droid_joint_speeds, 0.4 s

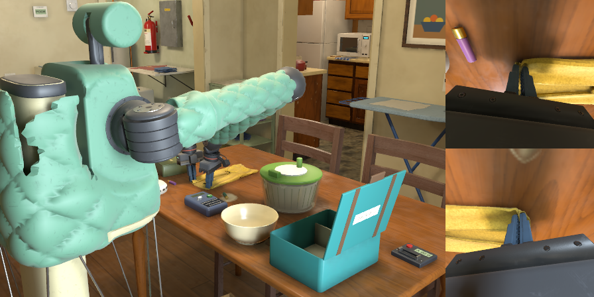R joints 98 -2 -123 94 -83 49 161, 638 258 16, -1 14 -99, -94 -35 -4, 3. L joints 74 69 -96 117 80 -68 -54, 630 364 17, 1 -14 -99, 98 -21 4, 6. Torso joints 649. Base. Camera -498 -1190 720, 62 74 -28, 76 -64 -1

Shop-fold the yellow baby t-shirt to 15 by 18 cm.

[0.01, 0.00, 0.01, 0.00, 0.01, 0.01, 0.02, 0.97, 0.01, 0.00, 0.01, 0.00, 0.01, -0.02, -0.01, 0.96, 0.000, 0.000, 0.000, 0.000]
